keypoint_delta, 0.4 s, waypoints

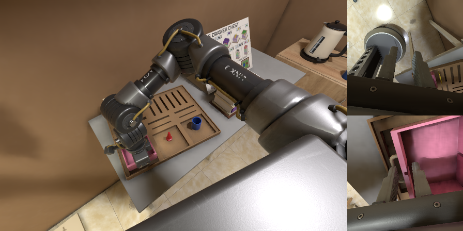R -123 592 234, 0 100 -1, -47 1 89, 24. L -495 290 80, 0 100 0, 9 0 100, 26. Base. Camera 637, 0 79 61, 100 0 0

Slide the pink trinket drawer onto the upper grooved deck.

R500497500489501522511501479 L500500500
